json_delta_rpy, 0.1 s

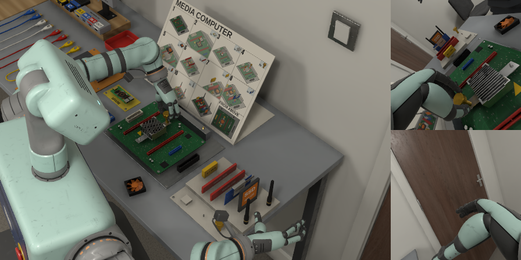R 439 -176 257, 72 60 -34, 67 -73 11, 81, tips 13 -10 103, 18 89 104, 3 90 105. L 456 413 63, -1 1 -100, -27 96 1, 22, tips 14 -21 104, 18 -56 105, 3 -56 105. Base. Camera -85 -733 1306, 34 61 -72, 88 -48 1

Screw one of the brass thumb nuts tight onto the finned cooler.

{"left": {"rotation": {"roll": 0.0, "pitch": 0.0, "yaw": 12.6}, "grip": 0.31}}
